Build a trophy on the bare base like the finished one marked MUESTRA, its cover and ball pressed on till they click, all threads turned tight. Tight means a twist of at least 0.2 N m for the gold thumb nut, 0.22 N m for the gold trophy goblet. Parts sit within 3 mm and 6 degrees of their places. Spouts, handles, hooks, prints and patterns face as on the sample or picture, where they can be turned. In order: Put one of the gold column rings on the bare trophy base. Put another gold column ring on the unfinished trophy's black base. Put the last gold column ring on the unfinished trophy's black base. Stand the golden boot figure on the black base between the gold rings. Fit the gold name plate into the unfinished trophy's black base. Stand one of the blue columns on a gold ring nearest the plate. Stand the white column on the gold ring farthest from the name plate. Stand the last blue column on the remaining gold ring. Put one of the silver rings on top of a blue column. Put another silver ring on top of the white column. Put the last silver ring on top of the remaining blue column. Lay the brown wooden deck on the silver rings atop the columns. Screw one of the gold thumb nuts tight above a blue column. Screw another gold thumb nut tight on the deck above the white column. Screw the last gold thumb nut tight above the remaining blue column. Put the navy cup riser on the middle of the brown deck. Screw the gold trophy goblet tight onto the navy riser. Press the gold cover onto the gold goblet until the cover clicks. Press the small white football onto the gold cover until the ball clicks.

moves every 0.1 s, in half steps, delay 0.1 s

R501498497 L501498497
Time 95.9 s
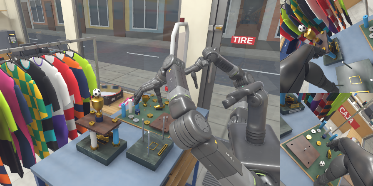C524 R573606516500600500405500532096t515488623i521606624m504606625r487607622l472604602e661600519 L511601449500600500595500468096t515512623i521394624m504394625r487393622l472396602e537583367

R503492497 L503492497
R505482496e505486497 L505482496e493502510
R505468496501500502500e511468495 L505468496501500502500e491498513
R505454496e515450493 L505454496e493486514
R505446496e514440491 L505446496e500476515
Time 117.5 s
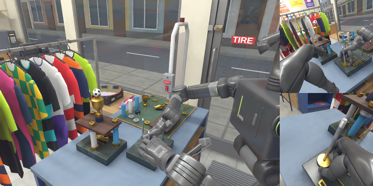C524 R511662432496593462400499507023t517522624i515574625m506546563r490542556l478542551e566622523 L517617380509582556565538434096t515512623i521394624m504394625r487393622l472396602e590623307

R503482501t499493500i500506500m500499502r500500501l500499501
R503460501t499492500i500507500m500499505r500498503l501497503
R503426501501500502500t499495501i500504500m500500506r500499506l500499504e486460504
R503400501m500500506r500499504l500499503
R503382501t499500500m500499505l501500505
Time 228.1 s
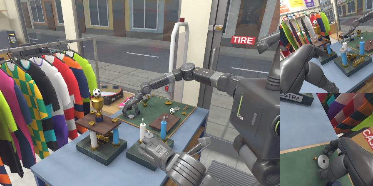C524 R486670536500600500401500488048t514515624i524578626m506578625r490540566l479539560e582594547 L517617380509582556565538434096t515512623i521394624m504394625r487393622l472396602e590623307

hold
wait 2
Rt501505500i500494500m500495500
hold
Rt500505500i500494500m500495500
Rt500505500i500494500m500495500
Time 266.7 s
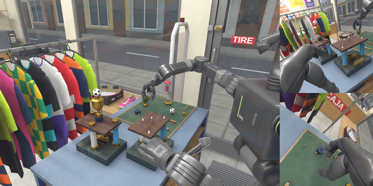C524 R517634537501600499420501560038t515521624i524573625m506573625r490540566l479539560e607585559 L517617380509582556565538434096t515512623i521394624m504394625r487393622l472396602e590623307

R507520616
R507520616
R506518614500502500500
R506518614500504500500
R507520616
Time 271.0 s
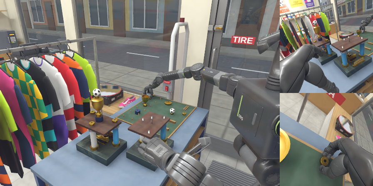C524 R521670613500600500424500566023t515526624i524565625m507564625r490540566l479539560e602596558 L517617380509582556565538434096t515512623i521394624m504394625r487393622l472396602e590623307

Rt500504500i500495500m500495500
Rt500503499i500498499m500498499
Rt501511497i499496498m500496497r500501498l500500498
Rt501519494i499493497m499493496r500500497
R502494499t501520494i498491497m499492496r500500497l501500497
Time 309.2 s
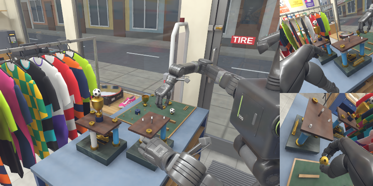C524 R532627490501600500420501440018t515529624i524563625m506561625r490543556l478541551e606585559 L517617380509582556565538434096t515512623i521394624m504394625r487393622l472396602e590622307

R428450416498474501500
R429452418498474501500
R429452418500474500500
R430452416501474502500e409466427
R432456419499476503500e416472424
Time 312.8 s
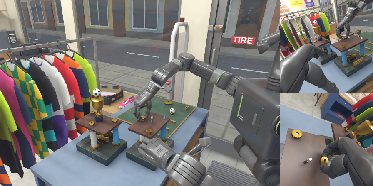C524 R505625458500600500409500458018t515529624i524562625m506561625r490543556l478541551e572573534 L517617380509582556565538434096t515512623i521394624m504394625r487393622l472396602e590622307

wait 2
R500498500t501510498i499495499m500496499
Rt499500500i500499500m500499500
Rt500499500i500501500m500501500
R500500500t500499500i500502500m500502500
R492500497499500498500t500499500i500503500m500503500
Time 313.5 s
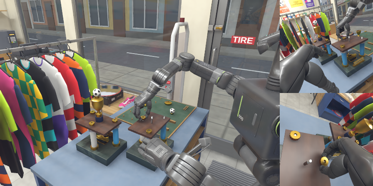C524 R504625458499600500409499459023t514525625i524563625m506563625r490543556l478541551e571573534 L517617380509582556565538434096t515512623i521394624m504394625r487393622l472396602e590622307

R485498491t500499500i500503500m500503500
R487496477t501494499i500508500m500509500r500499504l500500502
R493498466i500508500m500509500l500499503
R492498464r500498507l501498506
R482498471t503505499r500500504
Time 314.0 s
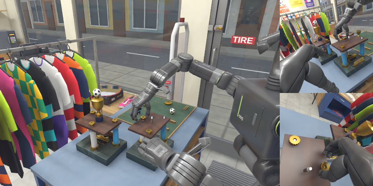C524 R502625453500600500409500459045t514513624i524573625m506573625r490541561l478540555e568572529 L517617380509582556565538434096t515512623i521394624m504394625r487393622l472396602e590622307

R473498488t502507499r500501503l500500503e485496478
R469498505t501508499r500500502l500500502
R472498526t499507500
R480500538t496505500
R494500545t494503500r500499501l501500501
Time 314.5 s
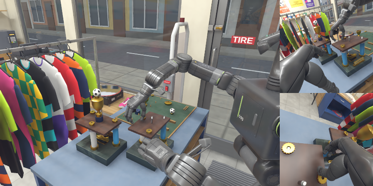C524 R495625453500600500409500459034t521524623i524573625m506574625r490541564l478539558e566573527 L517617379509582556565538434096t515512623i521394624m504394625r487393622l472396602e590622307

R509500544t492498501
R526502532t493494501r500499501
R535500515t495491501
R538500496t498492501
R531498481t501494501
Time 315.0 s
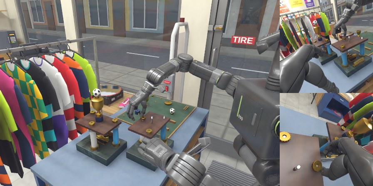C524 R500625459500600500409500459038t510520624i524573625m506574625r490540566l479539559e570573532 L517617380509582556565538434096t515512623i521394624m504394625r487393622l472396602e590622307

R521498468t503497501
R509498463t505499500e485488476
R493498466t505502500
R481498473t505505500
R471498489t503507500
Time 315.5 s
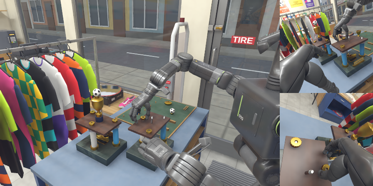C524 R501626452500600500409500459045t516514625i524573625m506574625r490540566l479539559e567572528 L517617380509582556565538434096t515512623i521394624m504394625r487393622l472396602e590622307

R469498505t501507499
R473498523t498506499
R482498537
R494500545t493502500
R509502544t492497500
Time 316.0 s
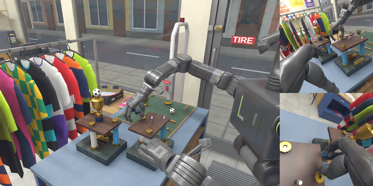C524 R495625455500600500409500459032t520527623i524573625m506574625r490540566l479539559e566573528 L517617379509582556565538434096t515512623i521394624m504394625r487393622l472396602e590622307

R524502533t492494501
R536500516t495491501
R538500496t498490501
R533498480t500493501e504488500
R521498468t502495501
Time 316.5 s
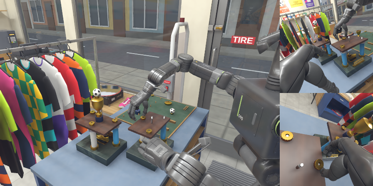C524 R501626458500600500409500459041t511517624i524573625m506574625r490540566l479539559e570573532 L518617380509582556565538434096t515512623i521394624m504394625r487393622l472396602e590622307

R509498463t503498500
R494498468t505502500
R482498475t504504500
R472498491t503507500
R469498505t500508499
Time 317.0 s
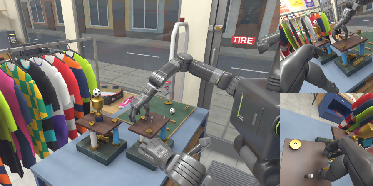C524 R499626451500600500409500459046t517513625i524573625m506574625r490540566l479539559e566572527 L517617380509582556565538434096t515512623i521394624m504394625r487393622l472396602e590622307

R472498524t499508499
R480498538t496508499
R492500545t493504499
R509502544t491499500
R524502533t492495501
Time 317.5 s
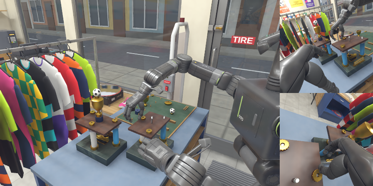C524 R495625457500600500409500459031t517528623i524573625m506574625r490540566l479539559e567574529 L517617380509582556565538434096t515512623i521394624m504394625r487393622l472396602e590622307

R535500519t494492501
R539500498t497491501e512492512
R533498480t500493501
R521498468t502495501
R507500464t504498501
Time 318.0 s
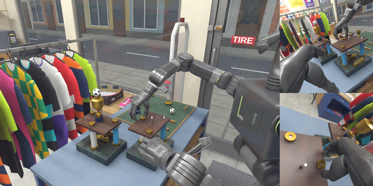C524 R502626457500600500409500459043t509516624i524573625m506574625r490540566l479539559e569573532 L518617380509582556565538434096t515512623i521394624m504394625r487393622l472396602e590622307

R493498466t506501501
R481498473t507504500
R473498490t506508500
R469498505t503510499
R471498522t500510499
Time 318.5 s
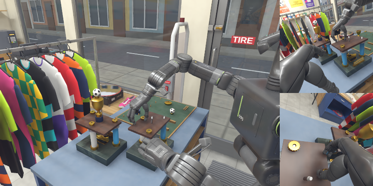C524 R498626451501600500409500459044t520514625i524573625m506574625r490540566l479539559e566573527 L517617380509582556565538434096t515512623i521394624m504394625r487393622l472396602e590622307

R477498535t496509499
R490500544t493506499
R508502545t491501500e519500527
R525502535t491496500
R535500519t493492501
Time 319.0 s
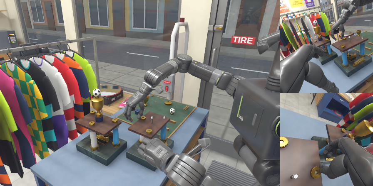C524 R496626459500600500409500459029t514530623i524573625m506574625r490540566l479539559e568573531 L517617380509582556565538434096t515512623i521394624m504394625r487393622l472396602e590622307

R537500498t497489502
R533500480t500489502
R521498468t503493501
R509498463t505496500
R491498467t505500500
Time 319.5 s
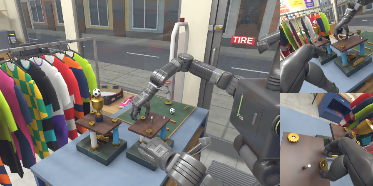C524 R502626455500600500409500459045t510513624i524573625m506574625r490540566l479539559e569573531 L517617380509582556565538434096t515512623i521394624m504394625r487393622l472396602e590622307

R481498473t505504500
R472498491t503505500
R469498505t502508500
R472498524t499509500
R479498536t496509499e507502510
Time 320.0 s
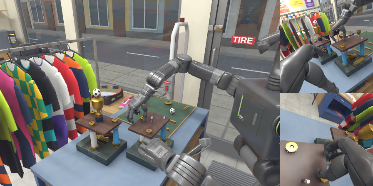C524 R497626452500600500409500459042t522517625i524573625m506574625r490540566l479539559e565574526 L517617380509582556565538434096t515512623i521394624m504394625r487393622l472396602e590622307

R492500545t492506499e516498521
R508500545t490501499e518500525
R523502536t490495500
R535502519t493491501
R538502500t497490502
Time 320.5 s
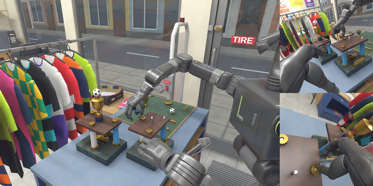C524 R498626459500600500409500459034t511524623i524573625m506574625r490540566l479539559e569574532 L517617380509582556565538434096t515512623i521394624m504394625r487393622l472396602e590622307

R534498484t500493501
R532496488t502495501
R528496498t503497500
R519498507t504500500
R510498507t503503500
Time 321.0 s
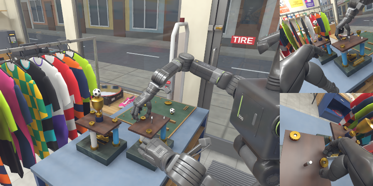C524 R505626458500600500409500459042t513517624i524573625m506574625r490540566l479539559e571573534 L517617380509582556565538434096t515512623i521394624m504394625r487393622l472396602e590622307

hold
Rt501503500
hold
R497500497
R486500493
R483500486
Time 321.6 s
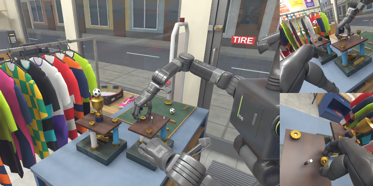C524 R504626458500600500409500459039t515520624i524573625m506574625r490540566l479539559e571573533 L517617380509582556565538434096t515512623i521394624m504394625r487393622l472396602e590622307

R488498475
R492498468
R486498469t502506500
R477498480t503508499e485494476
R469498495t501510499
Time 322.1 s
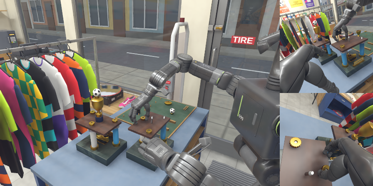C524 R500627452501600500409501459044t517515625i524573625m506574625r490540566l479539559e566573527 L518617380509582556565538434096t515512623i521394624m504394625r487393622l472396602e590622307

R467498515t499510499
R474498530t497509499
R486498542t495505499
R503500545t493500500
R518500538t494496500
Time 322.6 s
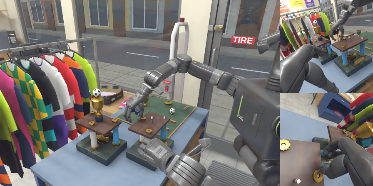C524 R495626457500600500409500459030t516528623i524573625m506574625r490540566l479539559e567574529 L517617380509582556565538434096t515512623i521394624m504394625r487393622l472396602e590622307

R530500521t496494501
R534498502t499494501
R531498486t501496501
R524498471t503496501
R517496461t505496501e489486481
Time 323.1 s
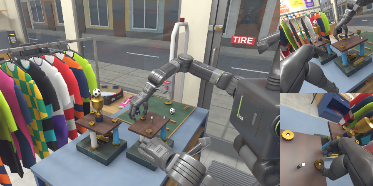C524 R501627458500600500409500459039t509519624i524573625m506574625r490540566l479539559e570574532 L517617380509582556565538434096t515512623i521394624m504394625r487393622l472396602e590622307

R508496459t508499500
R492496464t509504500
R476498476t507507500
R464498494t503507499
R466498516t501506499
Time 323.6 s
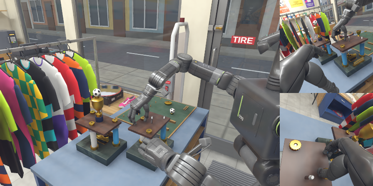C524 R498627451500600500409500459039t519520625i524573625m506574625r490540566l479539559e566573526 L517617380509582556565538434096t515512623i521394624m504394625r487393622l472396602e590622307

R475498531t499504499
R487498543t496502500
R498500547t495499501
R513500542t493495501
R532502527t494493501
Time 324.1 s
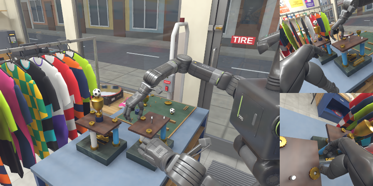C524 R495627459500600500409500459035t516524624i524573625m506574625r490540566l479539559e568575530 L517617380509582556565538434096t515512623i521394624m504394625r487393622l472396602e590622307

R539498504t498496500
R537498481t500498500e505488502
R531498477
R532496488t502500500
R527496501t504502500
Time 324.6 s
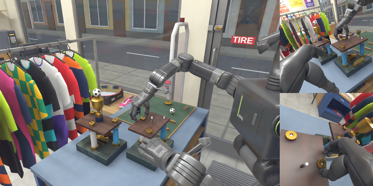C524 R503627458500600500409500459040t513519624i524573625m506574625r490540566l479539559e570573533 L517617380509582556565538434096t515512623i521394624m504394625r487393622l472396602e590622307

R518496505t503502500
Rt501501500
hold
hold
hold
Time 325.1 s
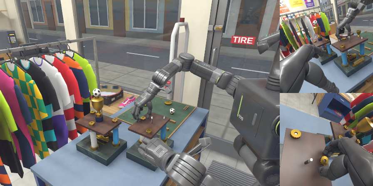C524 R505627458500600500409500459038t516520624i524573625m506574625r490540566l479539559e571573534 L517617380509582556565538434096t515512623i521394624m504394625r487393622l472396602e590622307

R503498501500494500500t499500500
R503498501500466500500
R503498501500434500500
R501498502500414500500
R501496502500410500500e483564497
R501498502500406500500
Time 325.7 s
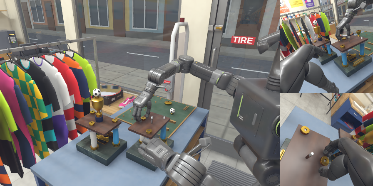C524 R505626458501600500434501425038t515520624i524573625m506574625r490540566l479539559e570581535 L517617380509582556565538434096t515512623i521394624m504394625r487393622l472396602e590622307

R503500501500400500500
R502498499498390501500
R504498498498384501500
R504498498498390501500
R504496498499426503500
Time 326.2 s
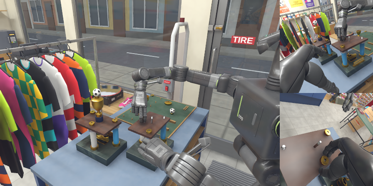C524 R505627458501600500515500401038t515520624i524573625m506574625r490540566l479539559e559590521 L517617380509582556565538434096t515512623i521394624m504394625r487393622l472396602e590622307

R503496501501466502500
hold
hold
hold
hold
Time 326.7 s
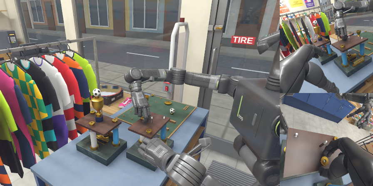C524 R505626458500600500538500407038t515520624i524573625m506574625r490540566l479539559e557590517 L517617380509582556565538434096t515512623i521394624m504394625r487393622l472396602e590622307

R500500500
hold
hold
hold
Rt500503500i500497500m500497500
Rt500508500i500492500m500491500
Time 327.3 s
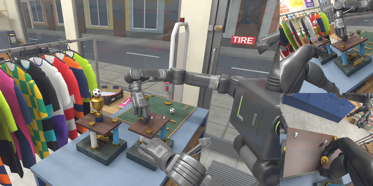C524 R505626458500600500538500407037t515521624i524573625m506573625r490540566l479539559e557590517 L517617380509582556565538434096t515512623i521394624m504394625r487393622l472396602e590622307

Rt500512500i500488500m500488500
Rt500502500i499499500m500499500
Rt501509498i499496499m500496498r500500499l500500499
Rt502517495i499493498m500492497r500500497l500500497
Rt502519494i499491497m500491496
Rt501514496i499494498m500494498r500500497l501501497
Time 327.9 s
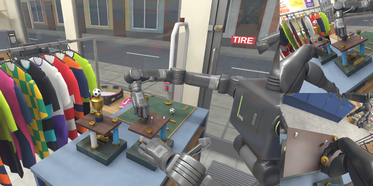C524 R504627458500600500538500407019t515530624i524564625m506564625r490540564l479539557e557590517 L517617380509582556565538434096t515512623i521394624m504394625r487393622l472396602e590622307

Rt501514496i499493498m499493498r500500497
Rl501501498
Rr500501497l500500498
hold
Rr500501497l500500498
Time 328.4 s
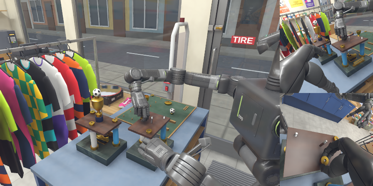C524 R504627458500600500538500407019t515530624i524564625m506564625r490541559l479540553e557590517 L517617380509582556565538434096t515512623i521394624m504394625r487393622l472396602e590622307

hold
R503498501500508500500
R503498501500544500500r500501499l500501499
R503498501500586500500e543492575
R503498501500612500500
R503498501498612501500t501515496r500501499l500501499
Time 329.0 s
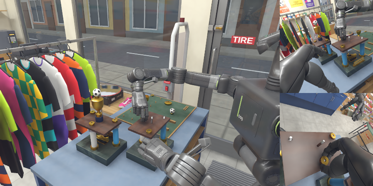C524 R504627458500600501502501400018t515530624i524564625m505563625r490542557l478541552e564589528 L517617380509582556565538434096t515512623i521394624m504394625r487393622l472396602e590622307

R502498499498590501500t502516495i498492498
R502498499498564501500t503518494i498491498m501493497
R500498500500548500500t503519493i498491497m500492496e516476515
R502498499500542500500t503521493i498490497m500491496
R502498499500542500500
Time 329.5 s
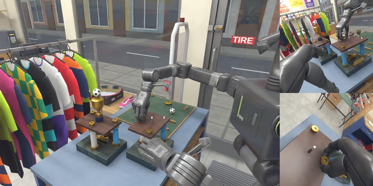C524 R505627458500600500443500418018t514530624i524563625m506563625r490543556l478542551e570584536 L517617380509582556565538434096t515512623i521394624m504394625r487393622l472396602e590622307

R502498499500544500500
R500498500500544500500t504521493
R500498500500542500500
R502498499500542500500
R502498499500542500500
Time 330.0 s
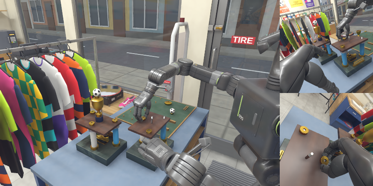C524 R505627458500600500418500443018t514530624i524563625m506562624r490543556l478542551e571580536 L517617380509582556565538434096t515512623i521394624m504394625r487393622l472396602e590622307

R501498497500542500500
R499498498500542500500e491482485
R499498498500542500500
R499498498500542500500
R499498498500544500500
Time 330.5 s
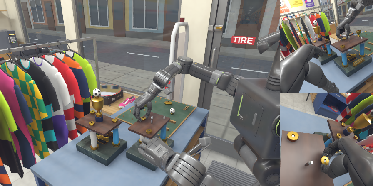C524 R505627458500600499403500475018t513530624i524563625m506562624r490543556l478542551e569577533 L518617380509582556565538434096t515512623i521394624m504394625r487393622l472396602e590622307

R499498498502544499500t506522493m500492497
R500498500502544499500
R500498500502542499500
R500498500500542500500e483484468
R500498500500544500500
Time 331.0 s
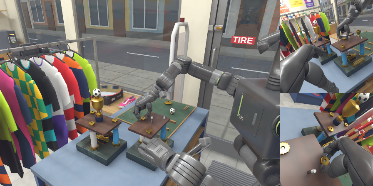C524 R505627458500600500400500509018t513530624i524562625m506563625r490543556l478542551e565575526 L517617380509582556565538434096t515512623i521394624m504394625r487393622l472396602e590622307

R500498500500544500500
R500498500502544499500
R498498501502544499500t508522492
R498498501500544500500
R500498500500544500500
